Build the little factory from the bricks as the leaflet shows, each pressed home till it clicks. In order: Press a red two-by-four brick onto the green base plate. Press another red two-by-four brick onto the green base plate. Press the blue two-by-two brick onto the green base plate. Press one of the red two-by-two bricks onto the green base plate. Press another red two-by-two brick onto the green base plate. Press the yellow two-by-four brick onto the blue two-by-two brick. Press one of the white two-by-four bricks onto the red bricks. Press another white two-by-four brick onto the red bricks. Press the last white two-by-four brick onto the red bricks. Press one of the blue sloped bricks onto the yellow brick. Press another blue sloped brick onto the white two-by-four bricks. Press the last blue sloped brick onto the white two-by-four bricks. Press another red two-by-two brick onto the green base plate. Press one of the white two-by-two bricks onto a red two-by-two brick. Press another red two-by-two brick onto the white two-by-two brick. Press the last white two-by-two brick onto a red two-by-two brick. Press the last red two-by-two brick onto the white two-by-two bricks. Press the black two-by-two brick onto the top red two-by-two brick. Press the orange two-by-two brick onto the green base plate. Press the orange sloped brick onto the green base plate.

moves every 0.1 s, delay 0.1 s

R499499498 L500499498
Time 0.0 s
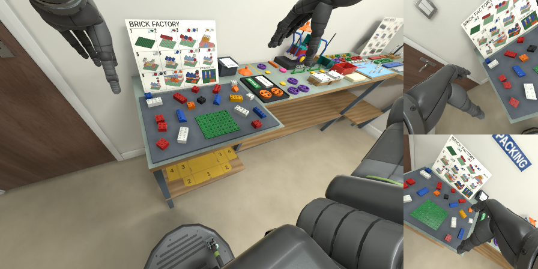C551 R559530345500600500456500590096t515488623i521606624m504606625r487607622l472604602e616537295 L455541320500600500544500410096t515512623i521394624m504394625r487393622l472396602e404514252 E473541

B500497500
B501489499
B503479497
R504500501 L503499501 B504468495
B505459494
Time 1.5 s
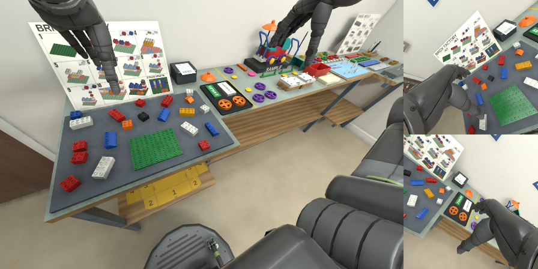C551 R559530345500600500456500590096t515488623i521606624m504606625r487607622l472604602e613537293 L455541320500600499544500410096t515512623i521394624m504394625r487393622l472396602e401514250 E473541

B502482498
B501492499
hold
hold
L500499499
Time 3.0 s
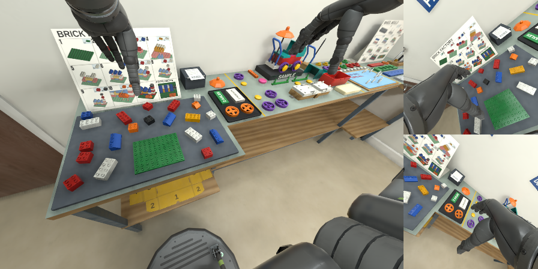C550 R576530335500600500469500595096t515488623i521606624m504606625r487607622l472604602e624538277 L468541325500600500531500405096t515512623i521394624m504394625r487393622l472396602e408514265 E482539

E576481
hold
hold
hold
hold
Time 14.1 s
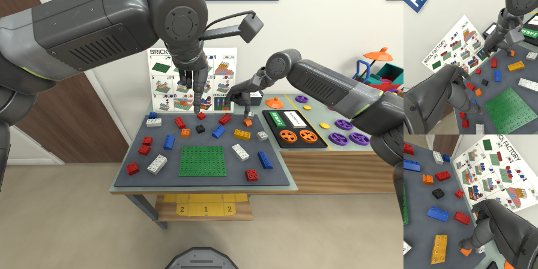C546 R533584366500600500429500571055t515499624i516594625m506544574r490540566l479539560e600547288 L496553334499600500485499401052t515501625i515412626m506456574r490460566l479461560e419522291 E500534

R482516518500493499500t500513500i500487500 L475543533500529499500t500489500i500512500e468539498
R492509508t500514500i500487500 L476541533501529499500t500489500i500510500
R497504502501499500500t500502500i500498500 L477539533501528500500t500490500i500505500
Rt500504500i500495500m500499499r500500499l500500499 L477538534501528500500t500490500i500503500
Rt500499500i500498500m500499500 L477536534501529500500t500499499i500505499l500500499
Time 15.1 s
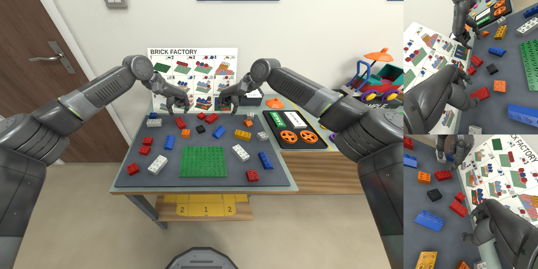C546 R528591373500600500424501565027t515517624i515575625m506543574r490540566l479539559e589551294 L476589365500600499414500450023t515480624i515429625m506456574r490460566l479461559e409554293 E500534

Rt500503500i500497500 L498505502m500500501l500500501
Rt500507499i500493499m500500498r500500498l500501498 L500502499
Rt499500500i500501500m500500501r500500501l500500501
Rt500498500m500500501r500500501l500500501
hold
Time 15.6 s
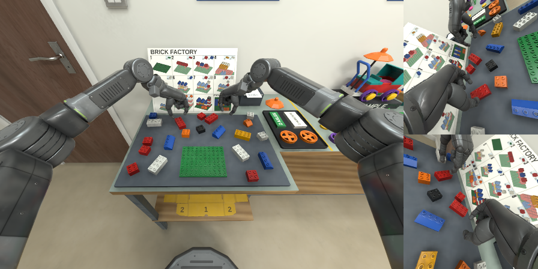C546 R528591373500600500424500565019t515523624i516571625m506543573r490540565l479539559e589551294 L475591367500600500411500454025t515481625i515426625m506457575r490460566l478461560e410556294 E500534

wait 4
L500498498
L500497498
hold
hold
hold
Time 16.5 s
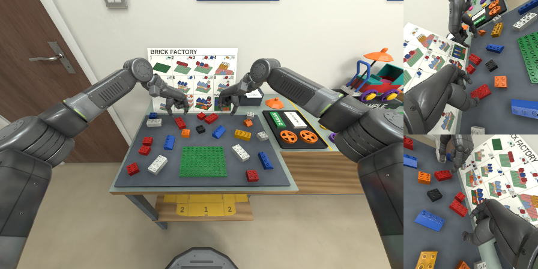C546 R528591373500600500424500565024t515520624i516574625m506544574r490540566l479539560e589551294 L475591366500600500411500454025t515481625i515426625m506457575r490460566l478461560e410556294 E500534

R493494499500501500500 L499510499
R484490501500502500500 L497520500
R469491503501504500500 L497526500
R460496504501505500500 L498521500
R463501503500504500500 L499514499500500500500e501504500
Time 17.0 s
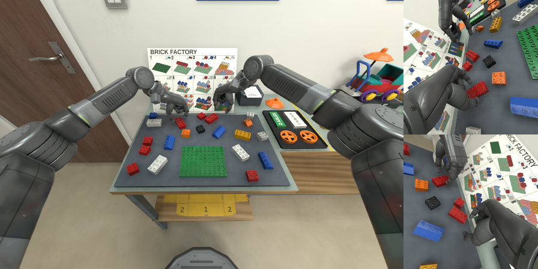C546 R520589374500600500426500567024t515520624i516574625m506544574r490540566l479539560e585550296 L474598367500600500411500454025t515481625i515426625m506457575r490460566l478461560e410559293 E500534

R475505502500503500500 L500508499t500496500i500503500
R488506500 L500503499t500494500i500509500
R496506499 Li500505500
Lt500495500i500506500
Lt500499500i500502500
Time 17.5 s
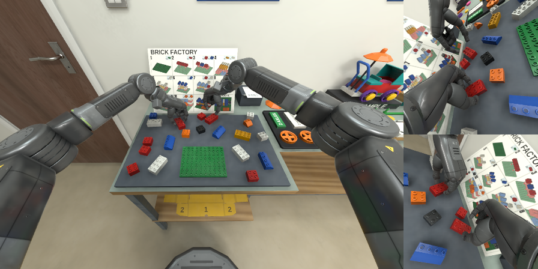C546 R511592375500600500429500570024t515520624i516574625m506544574r490540566l479539560e577550298 L474602367500600500411500454017t515476625i515431626m506457575r490460566l478461560e410561293 E500534

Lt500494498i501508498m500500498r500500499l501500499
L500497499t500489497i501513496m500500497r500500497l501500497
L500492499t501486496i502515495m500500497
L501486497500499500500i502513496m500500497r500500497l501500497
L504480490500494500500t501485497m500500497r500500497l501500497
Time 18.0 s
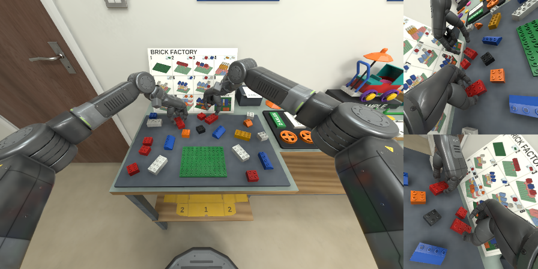C546 R511592375500600500429500570024t515520624i516574625m506544574r490540566l479539560e577551298 L474600367500600500411500454015t515475624i515434625m506456572r490460563l479461557e410561293 E500534

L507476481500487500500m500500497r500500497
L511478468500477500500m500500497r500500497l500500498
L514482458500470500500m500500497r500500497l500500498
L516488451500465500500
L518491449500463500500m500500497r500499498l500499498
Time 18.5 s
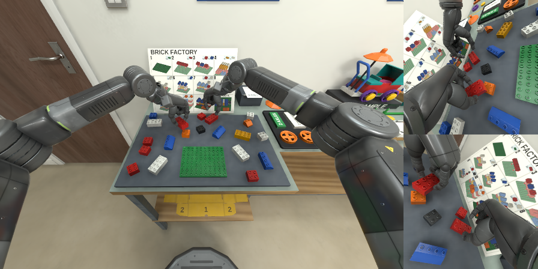C546 R511592375500600500429500570024t515520624i516574625m506544574r490540566l479539560e577551298 L478591354499600500431500428015t515475624i516433625m507456567r491460559l479461554e402555289 E500534

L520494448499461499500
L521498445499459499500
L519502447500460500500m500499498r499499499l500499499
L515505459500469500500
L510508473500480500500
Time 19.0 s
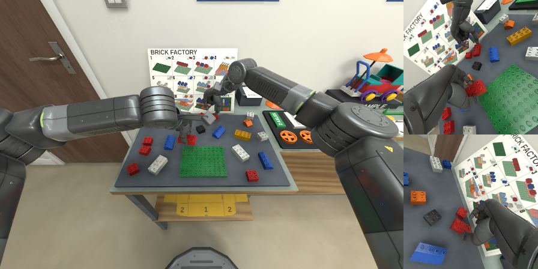C546 R511592376500600500429500570024t515520624i516574625m506544574r490540566l479539560e577551299 L487590330500600501488501401015t515475624i516433625m507456564r490459557l479459552e404549290 E500534

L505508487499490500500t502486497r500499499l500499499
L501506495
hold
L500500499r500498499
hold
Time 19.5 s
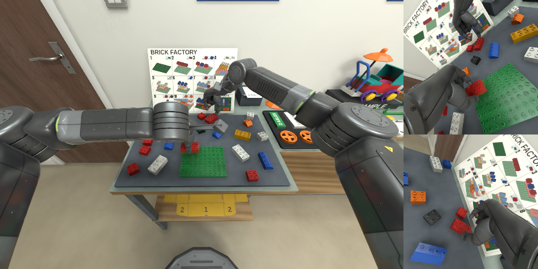C546 R511592376500600500429500570024t515520624i516574625m506544574r490540566l479539560e577551299 L488593325500600500501500400015t516475624i516434625m507455563r490457556l478458551e409550293 E500534

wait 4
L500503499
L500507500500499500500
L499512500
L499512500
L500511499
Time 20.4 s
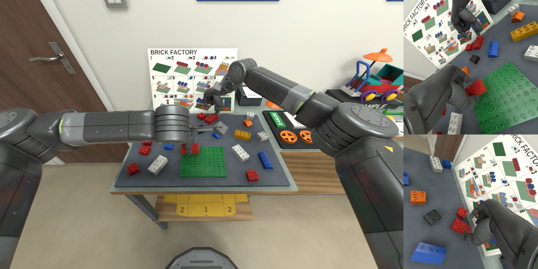C546 R511592376500600500429500570024t515520624i516574625m506544574r490540566l479539560e577551299 L488596325500600500501500400015t516475624i516434625m507455563r490457555l478458551e409551294 E500534

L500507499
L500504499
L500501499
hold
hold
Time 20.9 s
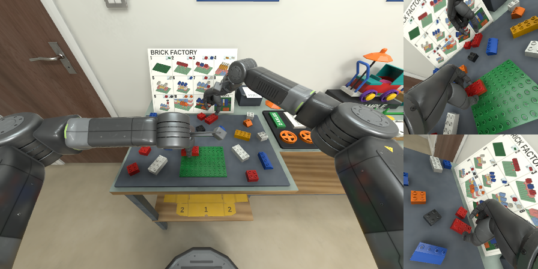C546 R511592376500600500429500570024t515520624i516574625m506544574r490540566l479539560e577551299 L488599325500600500501500400015t516475624i516433625m507455563r490457555l478458551e409553294 E500534

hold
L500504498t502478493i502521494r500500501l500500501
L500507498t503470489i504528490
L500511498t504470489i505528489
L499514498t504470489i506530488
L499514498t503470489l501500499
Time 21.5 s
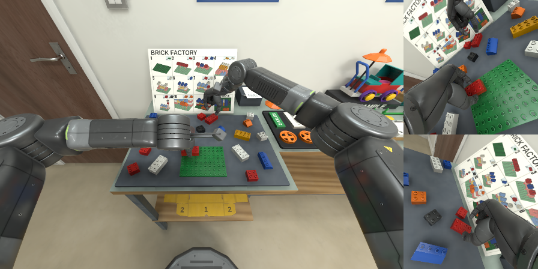C546 R511592376500600500429500570024t515520624i516574625m506544574r490540566l479539560e577551299 L488600326501600501501501400014t516473624i515434625m507455563r490457556l478458552e409554294 E500534

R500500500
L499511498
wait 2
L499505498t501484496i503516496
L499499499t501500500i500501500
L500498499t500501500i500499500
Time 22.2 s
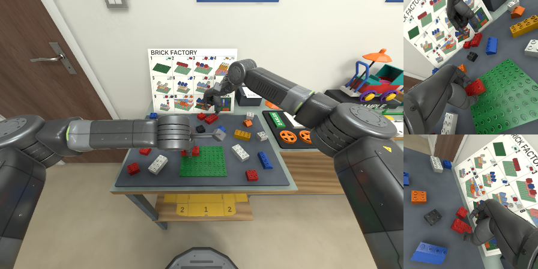C546 R511592376500600500429500570024t515520624i516574625m506544574r490540566l479539560e576551299 L488601326501600501501501400015t516474624i515433625m507455563r490457556l479458551e409555294 E500534

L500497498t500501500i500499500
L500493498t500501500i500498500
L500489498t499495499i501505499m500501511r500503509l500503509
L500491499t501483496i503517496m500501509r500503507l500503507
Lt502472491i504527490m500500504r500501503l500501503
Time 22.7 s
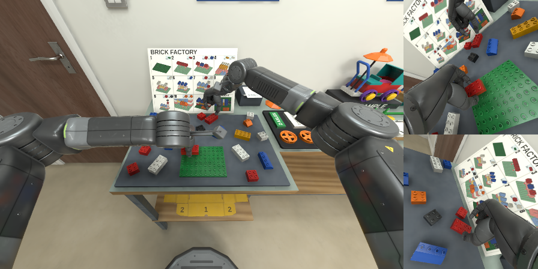C546 R511592375500600500429500570024t515520624i516574625m506544574r490540566l479539560e577551299 L488598325500600500501500400016t515476624i515432625m507457568r490459561l479460555e409553294 E500534

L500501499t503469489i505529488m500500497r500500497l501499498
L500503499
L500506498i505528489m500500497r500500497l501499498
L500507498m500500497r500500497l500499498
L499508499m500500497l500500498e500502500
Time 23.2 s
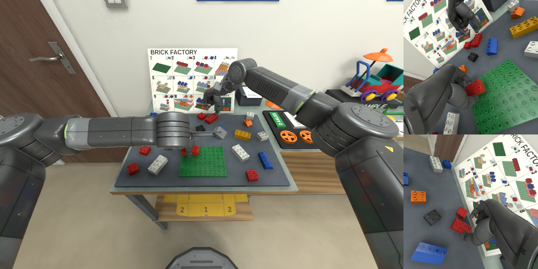C546 R511592376500600500429500570024t515520624i516574625m506544574r490540566l479539560e577551299 L488599325500600500501500400014t515474624i518434625m507456567r490459559l479460554e409554294 E500534

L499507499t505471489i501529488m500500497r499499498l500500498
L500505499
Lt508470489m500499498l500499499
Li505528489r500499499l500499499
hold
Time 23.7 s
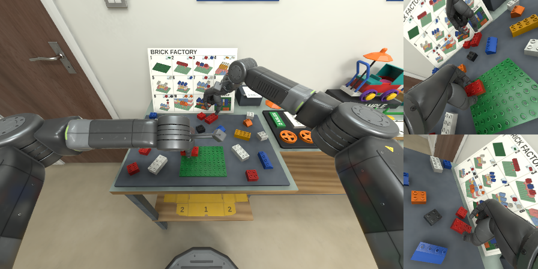C546 R511591376500600500429500570024t515520624i516574625m506544574r490540566l479539560e577551299 L488601325500600501501501400014t513474624i515434625m507456563r490458557l478459552e409554294 E500534

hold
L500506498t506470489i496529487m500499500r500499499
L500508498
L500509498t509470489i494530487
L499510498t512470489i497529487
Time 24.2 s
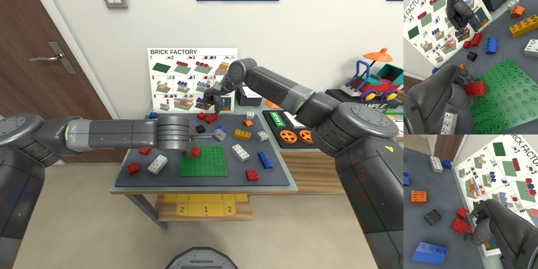C546 R511592376500600500429500570024t515520624i516574625m506544574r490540566l479539560e577551299 L488601325501600501501501400013t512473623i523434625m507455563r490457556l478458551e409554294 E500534

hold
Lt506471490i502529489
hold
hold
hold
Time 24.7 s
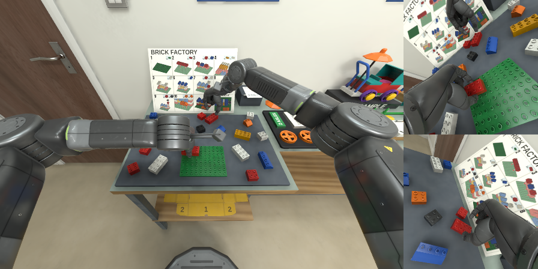C546 R511592376500600500429500570024t515520624i516574625m506544574r490540566l479539560e577551299 L488601326501600501502501400014t516473624i521434626m507455563r490457556l478458551e409554294 E500534

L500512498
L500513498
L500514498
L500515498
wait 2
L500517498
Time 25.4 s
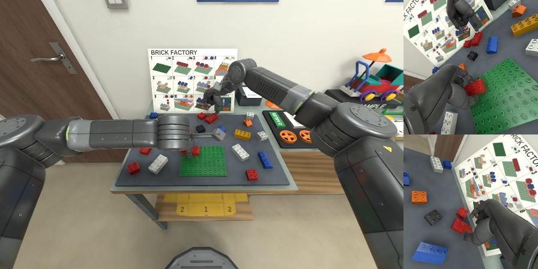C546 R511592376500600500429500570024t515520624i516574625m506544574r490540566l479539560e576551300 L488601326501600501502501400014t516473623i522434626m507455563r490457556l478458551e409555294 E500534

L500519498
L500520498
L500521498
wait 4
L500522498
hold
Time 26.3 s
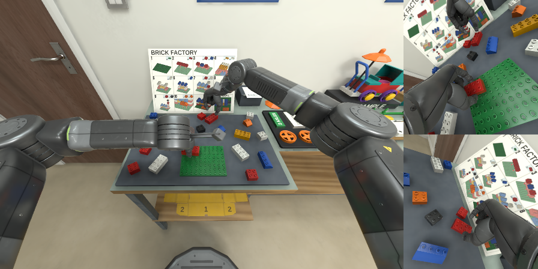C546 R511592376500600500429500570024t515520624i516574625m506544574r490540566l479539560e576551300 L488601326501600501502501400014t515473623i522433626m507455563r490457556l478458551e409555295 E500534

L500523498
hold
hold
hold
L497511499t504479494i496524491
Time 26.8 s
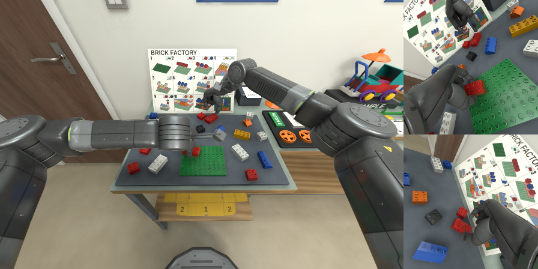C546 R511591376500600500429500570024t515520624i516574625m506544574r490540566l479539560e576551300 L489601326501600501502501400013t512472623i523434626m507455563r490457556l478458551e409555295 E500534

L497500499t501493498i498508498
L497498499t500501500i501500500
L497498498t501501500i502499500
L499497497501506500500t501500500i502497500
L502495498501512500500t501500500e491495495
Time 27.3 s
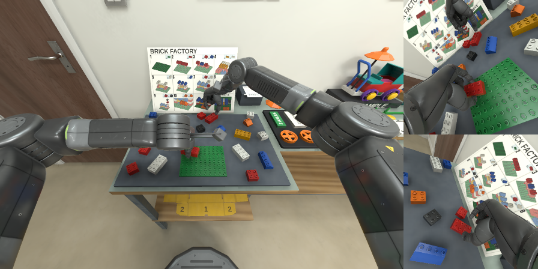C546 R511591375500600500428500570024t515520624i516574625m506544574r490540566l479539560e577550298 L488600324500600500501500400017t511475623i523432626m507455563r490457556l478458551e409554293 E500534

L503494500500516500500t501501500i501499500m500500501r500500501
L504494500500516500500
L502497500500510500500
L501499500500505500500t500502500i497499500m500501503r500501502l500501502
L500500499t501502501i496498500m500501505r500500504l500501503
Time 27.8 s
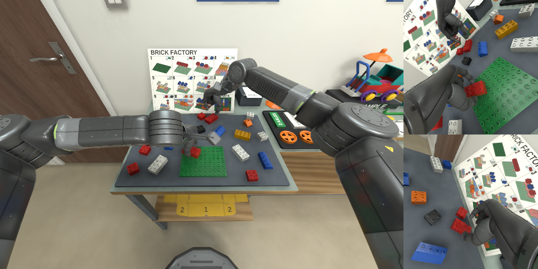C546 R511592376500600500429500570024t515520624i516574625m506544574r490540566l479539560e577551299 L489599325500600500480500402018t512476623i524430626m507455564r490457557l478458551e405553292 E500534

L500500499t502502501i495498500m500500506r500502505l501503504
Li496498500m499500506r500501503l501501505
Lt502498501i495501500m499501506r500502506l501501506
Lt501495500i497504499l500500504
Li498505499
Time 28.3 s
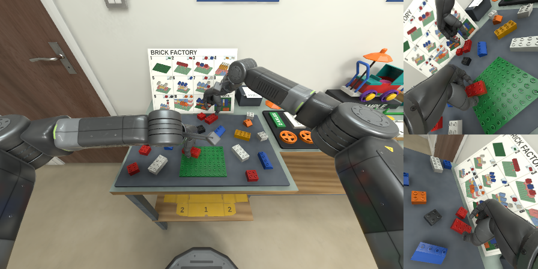C546 R511592376500600500429500570024t515520624i516574625m506544574r490540566l479539560e577551299 L489599325500600500479500402020t515477624i516429626m506456573r490460564l479461559e405553291 E500534

Lt500495500i499506500
Lt500497499i500503499
Lt501492498i501508498m500500498r500499498l500500498
Lt501486496i502513496m500500497r500500497l501500497
Li502513497
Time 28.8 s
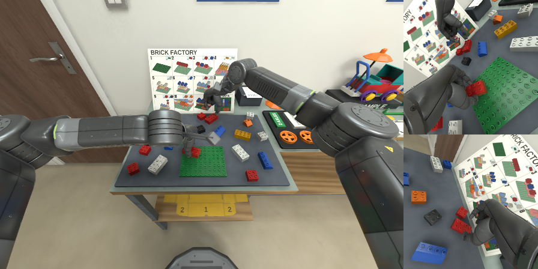C546 R511592376500600500429500570024t515520624i516574625m506544574r490540566l479539560e577551299 L489599325500600500479500402015t515474624i515431625m506457573r490460565l478461559e405553291 E500534

Li502513497m500500497r500500497l501499497
Lm500500497r500500497
Lm500500497l501500498
L500501499m500500497r500500497l500500498
L500502499
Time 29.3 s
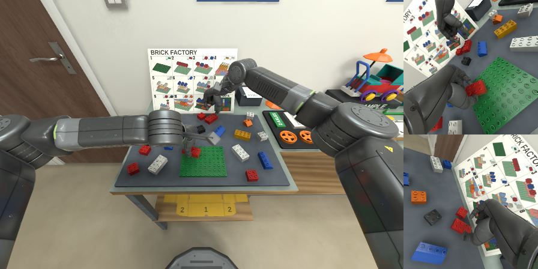C546 R511592376500600500429500570024t515520624i516574625m506544574r490540566l479539560e577551299 L489599325500600500479500402014t515473624i516432625m506457568r490460561l479460555e405553291 E500534

Lm500500497r500499497l500500498
hold
Lm500500497l500499498
Lm500499498r499499498
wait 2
L500499499m500499499r500498499l500499499
L500497499
L500494499
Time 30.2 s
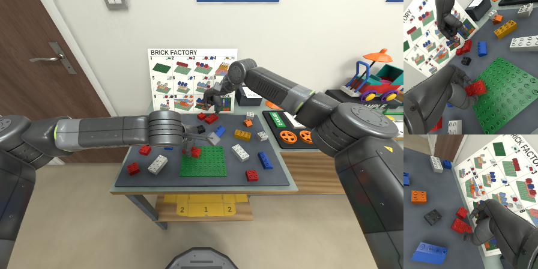C546 R511592376500600500429500570024t515520624i516574625m506544574r490540566l479539560e577551299 L489599325500600500479500402015t515473624i516432625m506455563r490458556l478459551e405553292 E500534

L500490499
L500486499
L500485499
L500487499
L501491499
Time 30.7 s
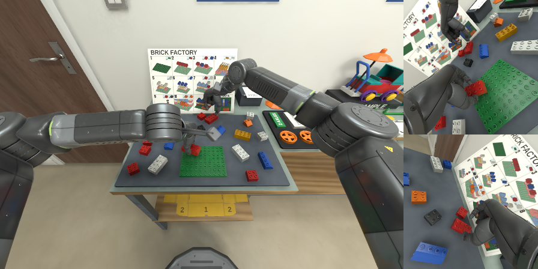C546 R511592376500600500429500570024t515520624i516574625m506544574r490540566l479539560e577551299 L489595325500600500479500402015t515473624i516432625m506455563r490457556l478458550e405551291 E500534

L500495499
L500497499
hold
hold
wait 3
L500494500500495500500
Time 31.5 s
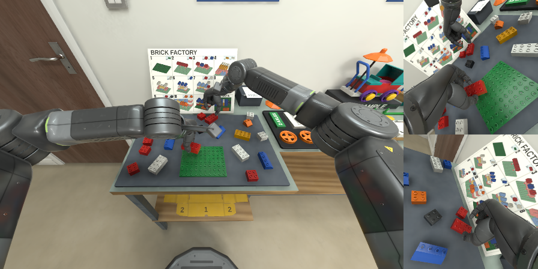C546 R511592376500600500429500570024t515520624i516574625m506544574r490540566l479539560e577551299 L489593325500600500479500402015t515473624i516432625m506455563r490457556l478458550e405550291 E500534

L499490500500490500500
L499491500500481500500e515491507
L498496500500476500500e518492508
L498502500500478500500
L498505500500484501500
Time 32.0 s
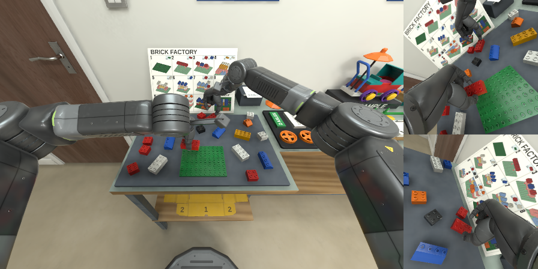C546 R511592375500600500429500570024t515520624i516574625m506544574r490540566l479539560e577551299 L489590325500600500505500400015t515473624i516432625m506455563r490457556l478458550e410547293 E500534

L499507499
L499505499500497500500
L500503499
hold
hold
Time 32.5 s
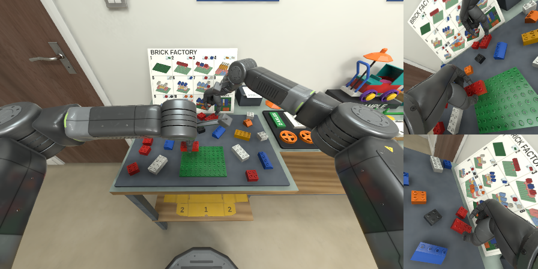C546 R511592376500600500429500570024t515520624i516574625m506544574r490540566l479539560e577551299 L488593325500600499515499401015t515473624i516432625m506455563r490457556l478458550e413548295 E500534

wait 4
L500504499
L499509498
L499513498
L500513499
L500510499
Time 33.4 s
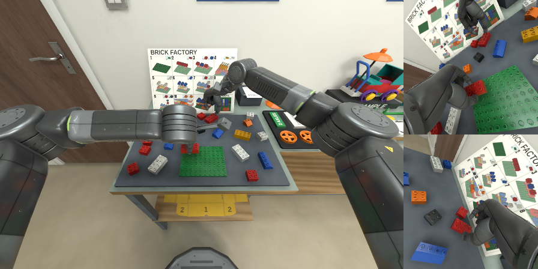C546 R511592376500600500429500570024t515520624i516574625m506544574r490540566l479539560e577551299 L488596325500600499515499401015t515473624i516432625m506455563r490457556l478458550e413550295 E500534

L500507499
L500504499
hold
hold
hold
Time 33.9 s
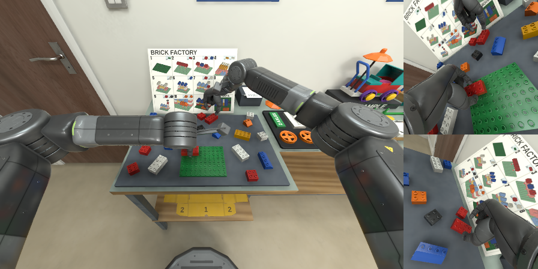C546 R511592376500600500429500570024t515520624i516574625m506544574r490540566l479539560e577551299 L488599325500600500515500401015t515474624i516432625m506455563r490457556l478458550e413552295 E500534

hold
L500500500t501484496i502517495l500500501
L499500501t502474492i503526491m500500501r500500501
Lt503471490i504528489
L499500501t503469489i505529489
L499500500r500500499
L500501499m500500499
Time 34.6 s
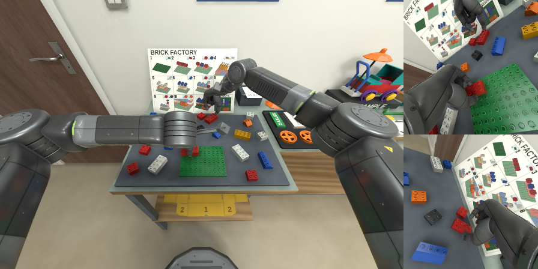C546 R511592376500600500429500570024t515520624i516574625m506544574r490540566l479539560e577551299 L488599326500600500515500401015t515474624i515433625m506455563r490457557l478458551e413552295 E500534

L501502498
L501504498
L501506498
L501509498
L500512497
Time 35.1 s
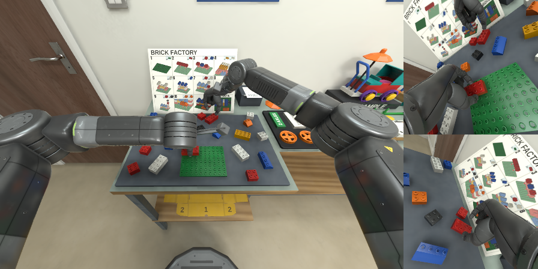C546 R511592376500600500429500570024t515520624i516574625m506544574r490540566l479539560e577551299 L488600326500600500516500401014t516473624i518433625m506455562r490457556l478458551e413553295 E500534

L500514497
L500513498
hold
hold
hold
